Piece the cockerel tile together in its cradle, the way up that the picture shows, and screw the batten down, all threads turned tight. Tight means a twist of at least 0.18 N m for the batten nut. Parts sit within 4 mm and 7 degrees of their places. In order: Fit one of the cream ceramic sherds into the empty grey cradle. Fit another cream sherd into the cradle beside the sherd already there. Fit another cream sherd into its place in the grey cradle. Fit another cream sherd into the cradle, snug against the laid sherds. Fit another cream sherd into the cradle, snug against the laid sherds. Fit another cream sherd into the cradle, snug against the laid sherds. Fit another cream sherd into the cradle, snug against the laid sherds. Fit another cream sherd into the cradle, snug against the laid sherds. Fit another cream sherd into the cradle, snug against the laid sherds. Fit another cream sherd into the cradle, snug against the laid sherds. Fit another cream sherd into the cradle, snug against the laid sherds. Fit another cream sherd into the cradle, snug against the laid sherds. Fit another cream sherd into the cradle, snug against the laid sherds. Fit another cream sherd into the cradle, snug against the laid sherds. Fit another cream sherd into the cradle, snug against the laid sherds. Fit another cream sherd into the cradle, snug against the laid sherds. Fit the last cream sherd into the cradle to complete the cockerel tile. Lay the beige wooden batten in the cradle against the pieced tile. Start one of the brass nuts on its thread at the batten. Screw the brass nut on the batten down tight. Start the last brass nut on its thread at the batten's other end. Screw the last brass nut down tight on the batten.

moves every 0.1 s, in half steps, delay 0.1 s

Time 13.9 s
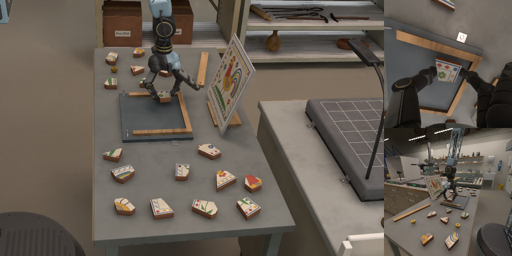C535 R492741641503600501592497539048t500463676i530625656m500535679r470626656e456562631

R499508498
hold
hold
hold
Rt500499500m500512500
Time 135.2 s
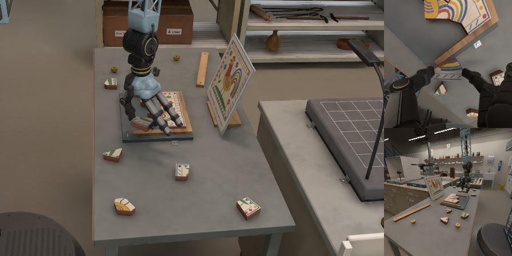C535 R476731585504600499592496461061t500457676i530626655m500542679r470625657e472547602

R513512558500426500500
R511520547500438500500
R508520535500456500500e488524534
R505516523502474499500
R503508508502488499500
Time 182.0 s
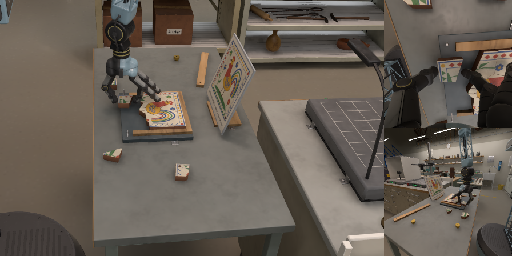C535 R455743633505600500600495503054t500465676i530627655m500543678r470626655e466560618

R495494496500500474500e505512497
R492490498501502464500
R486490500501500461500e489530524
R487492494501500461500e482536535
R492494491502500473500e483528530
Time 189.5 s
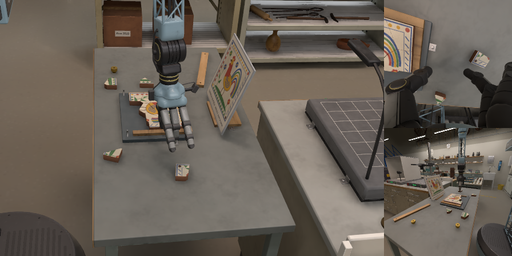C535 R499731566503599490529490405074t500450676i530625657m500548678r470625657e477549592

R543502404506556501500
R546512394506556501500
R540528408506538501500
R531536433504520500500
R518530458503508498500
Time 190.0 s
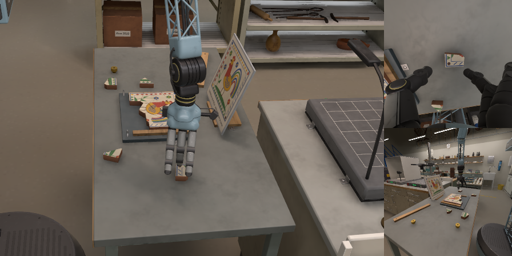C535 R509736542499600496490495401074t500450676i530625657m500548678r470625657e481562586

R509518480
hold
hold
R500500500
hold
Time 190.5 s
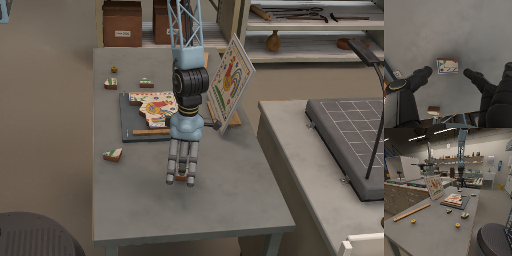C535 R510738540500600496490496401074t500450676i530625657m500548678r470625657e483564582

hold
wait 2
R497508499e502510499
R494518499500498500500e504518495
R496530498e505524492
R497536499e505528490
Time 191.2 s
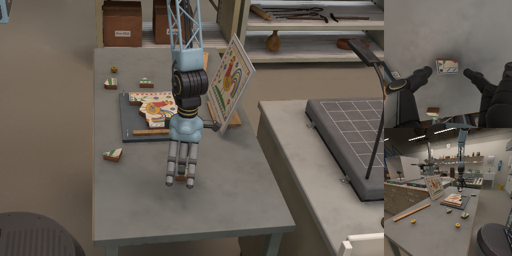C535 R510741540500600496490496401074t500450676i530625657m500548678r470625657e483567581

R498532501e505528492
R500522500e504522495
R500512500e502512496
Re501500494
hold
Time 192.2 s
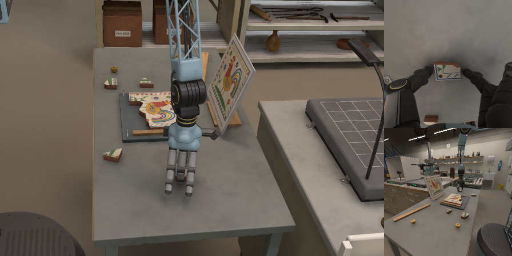C535 R510747540500600496491496401063t500455676i530626656m500541679r470626656e484571580

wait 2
Rt500503499m500498499
Rt500505499
Rt500505499m500497499
Rt500505500m500496499
Rm500495499
Rm500494499
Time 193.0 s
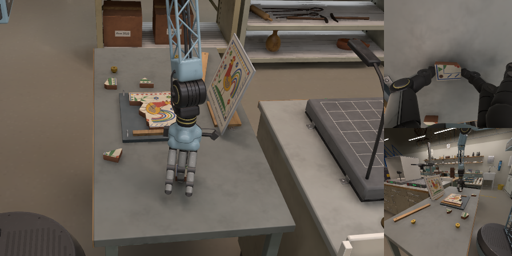C535 R510747540500600496491496401056t500460676i530626655m500540678r470626655e484571580

hold
R500498500
R500488500
R498474501500498500500
R493452507500492500500e492452510
R481438519500482500500
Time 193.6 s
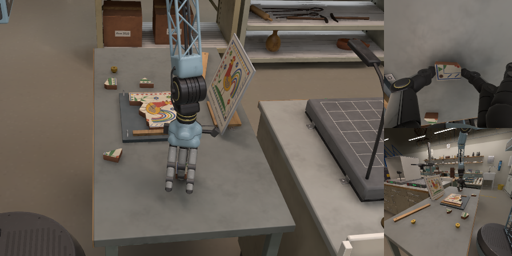C535 R509742540500600496493496400056t500460676i530626655m500540678r470626655e483566580

R463436543500462500500e492410469
R449446561501444502500e494408439
R448468560501442502500e498432423
R452490552501448502500
R458500549501452502500
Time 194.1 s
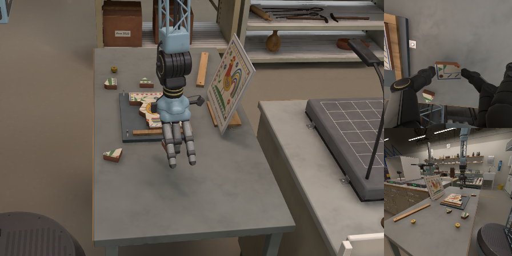C535 R497730554502600496538496407056t500460676i530626655m500540678r470626655e483546563

R452500555501446502500
R438500570501432502500
R431500582503422501500
R429500586503418501500
R428500584503418501500
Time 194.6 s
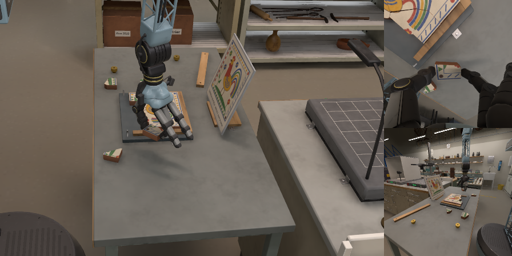C535 R481730573503600498587496450056t500460676i530626655m500540678r470626655e483547557

R426500585500420500500
R434504578500430500500
R443516567501452502500
R458524549501472502500
R473522529
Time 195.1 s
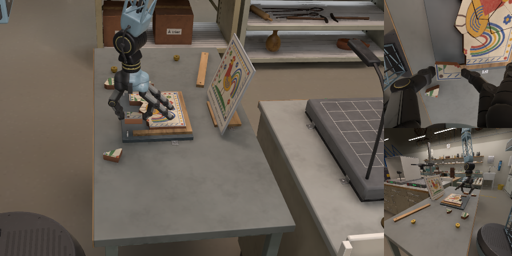C535 R465734593503600500600497504056t500460676i530626655m500540678r470626655e482552576

R486514516
R494506506500500500500
hold
hold
hold
hold
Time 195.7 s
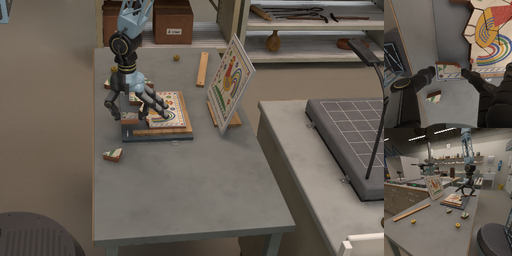C535 R463736595503600500600497505056t500460676i530626655m500540678r470626655e482554578

hold
hold
R499508498500498500500
R499518498
R499526498500498500500
R500530500
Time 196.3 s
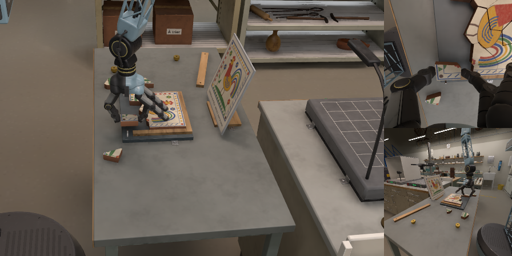C535 R463739595503600500600497506056t500460676i530626655m500540678r470626655e483558577

R500528500
R500518500
R500508500
hold
hold
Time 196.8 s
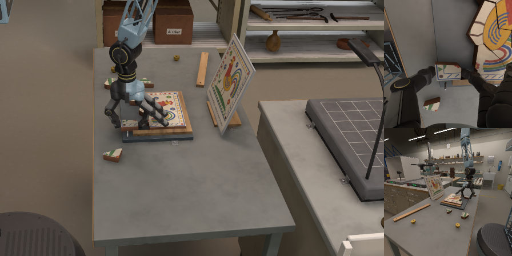C535 R463744595503600500600497507056t500460676i530626655m500540678r470626655e484562577

Rt500498499m500513500
Rt500497499m500514500
Rm500515500
Rt500499500m500504500
R500500500t500501500m500497500
Rm500495500
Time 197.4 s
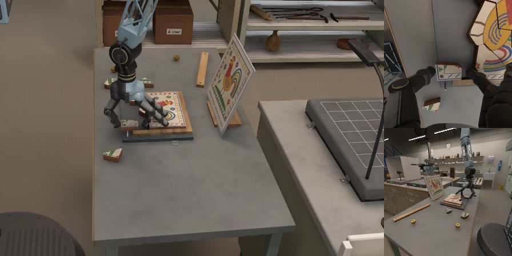C535 R463744595503600500600497507072t500458675i530626655m500554678r470626655e484562577

Rm500496500
hold
hold
R497496499499500491500
R496492498500500481500
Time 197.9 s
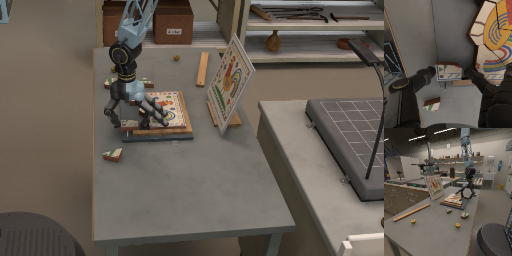C535 R463743595506600500600494507067t500459675i530626655m500549678r470626655e484563577

R493488497502500470500e508522478
R490484499504500462500e500532512
R489486505503500465500e500534522
R490490506503500475500e499532517
R494496502503500486500
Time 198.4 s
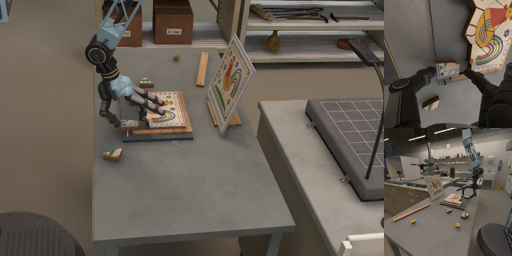C535 R461740595533594502594467506067t500459675i530626655m500549678r470627655e485570577

R496500498501500494500
hold
hold
hold
hold
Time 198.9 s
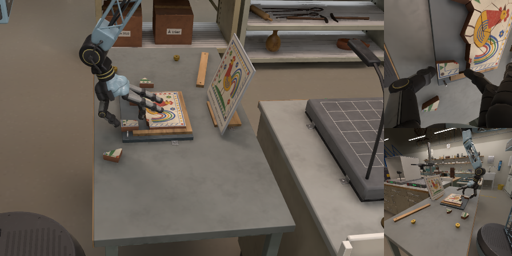C535 R461740595535594503593465506067t500459675i530626655m500549678r470627655e485571577

hold
R510500501
R519500500
R527500497
R531500497t500501501
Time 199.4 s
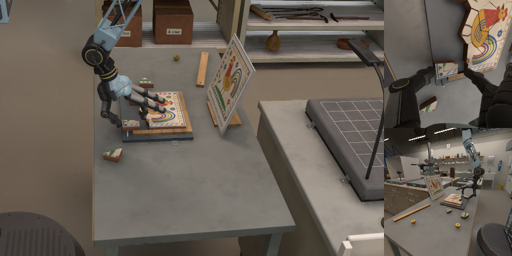C535 R464740595535594503593465506067t500459675i530626655m500549678r470627655e485570576

R532500498
R529500498t500502501
R521500499t500502501
R514500500
R509500499t500501500
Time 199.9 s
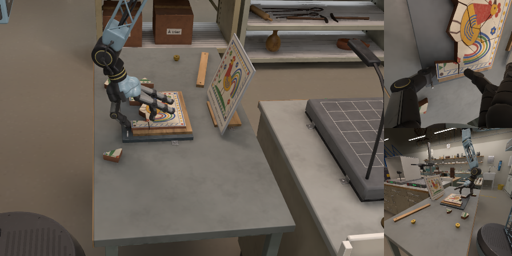C535 R471740595535594503593465506065t500460677i530626655m500549678r470627655e485567575

Rt500500499
Rt500499498
Rt500499497
Rt500499497
hold
Rt500500501
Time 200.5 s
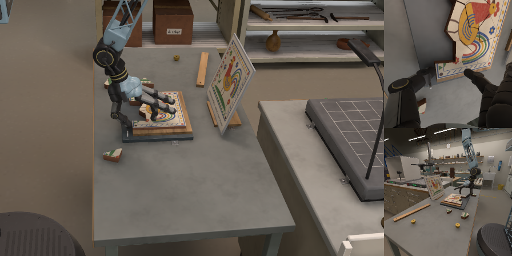C535 R472740594535594503593465506067t500459674i530626655m500549678r470627655e485567575

hold
Rt500501502
hold
R498498501t500495501i500499501m500498500r500498502
R494488499m500495500
R490476495499500503500i500499501
R482462479499500517500
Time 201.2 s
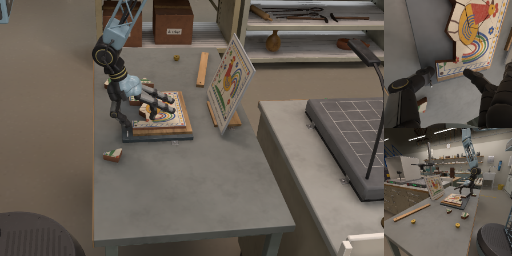C535 R470737594535594502594465506067t500455676i530625656m500545678r470625657e485564575

R472454456498502530500
R466464424498504530500
R455484400499506524500e505472411
R452498388499506520500e509494395
R454504392499506517500
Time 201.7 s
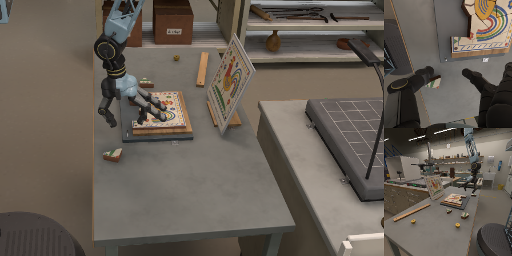C535 R459731573513599500599487503067t500454676i530625657m500544678r470625657e485552557

R461518409500506514500
R469532430499504510500
R482536457500502507500
R491528479
R496514493499500503500
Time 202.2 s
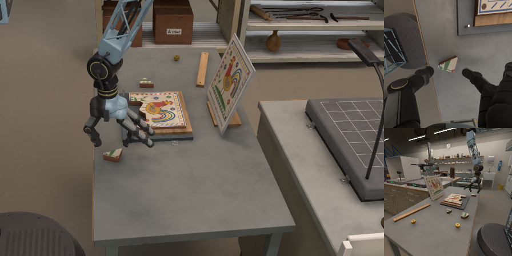C535 R452738557504600500600496500067t500454676i530625657m500544678r470625657e486560540

hold
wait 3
R500500500
hold
hold
R499508498
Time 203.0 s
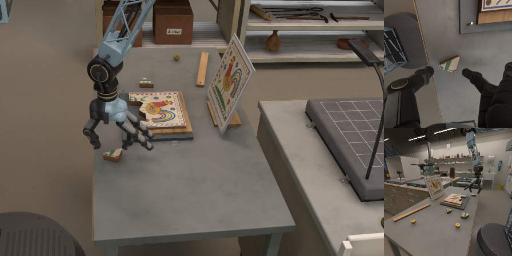C535 R452738557503600500600497500067t500454676i530625657m500544678r470625657e486560541

R501518497
R502528499500502500500
R500534500
R500530500
R499522498
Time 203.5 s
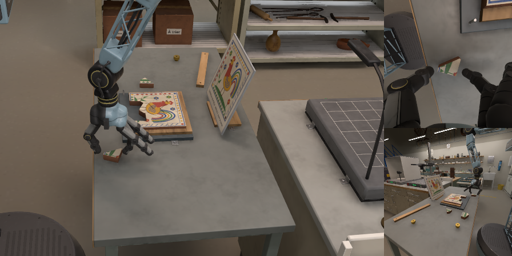C535 R452745556503600500600497499067t500454676i530625657m500544678r470625657e487568540

R500512500
hold
hold
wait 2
Rt500509500i500501499m500490500r500502498
hold
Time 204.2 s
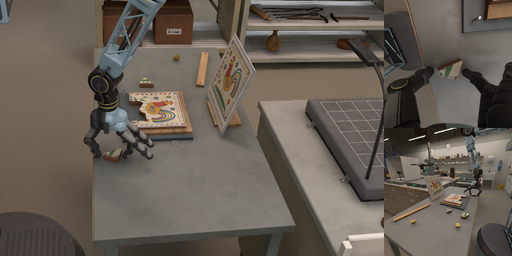C535 R452747556503600500600497499066t500454676i530625657m500544678r470625657e487569540

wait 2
Rt500503500
Rt500504499m500497499
Rt500505499m500496499
Rt500505499m500495499
Rt500505499m500494499
Rm500493499
Rm500492499
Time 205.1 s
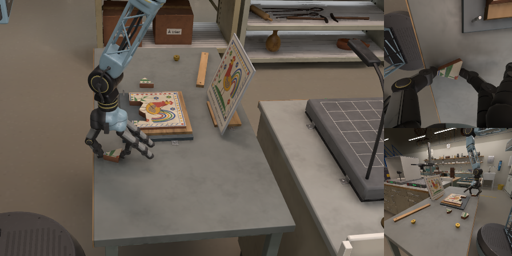C535 R452747556503600500600497499048t500463676i530626656m500535678r470626655e487569540

hold
R500498500
R500488500
R500474500
R501452509500498500500
R503434524500494500500
R510436556500490500500
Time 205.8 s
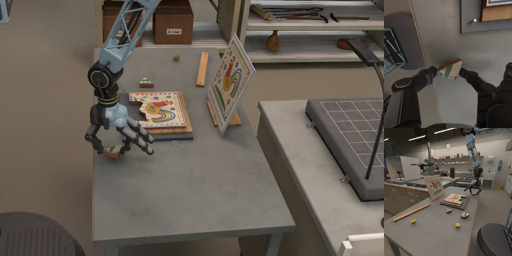C535 R452739558503600500600497500048t500463676i530626656m500535678r470626655e486559544

R515452586500484500500
R519474607498480501500
R518492614498478501500e480480636
R520500616500478500500
R519502611500478500500
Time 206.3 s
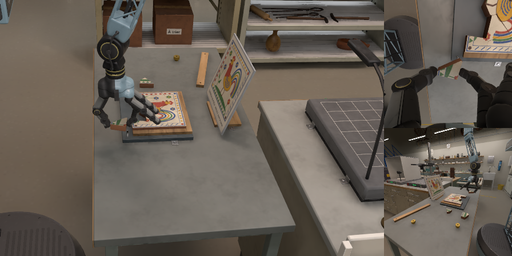C535 R457731583503600500598497517048t500463676i530626656m500535678r470627655e481549576

R517510596500482500500
R512518578500486500500
R508522550502490499500
R505520526
R503512508502498499500
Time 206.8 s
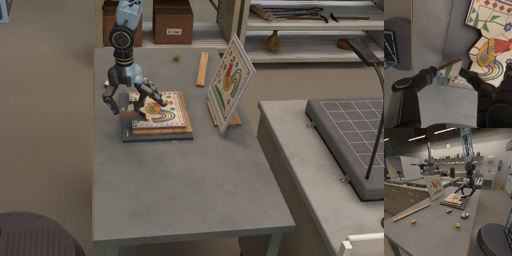C535 R460735604503600501595497531048t500463676i530626656m500535678r470627655e476552597

R501502502
hold
hold
hold
hold
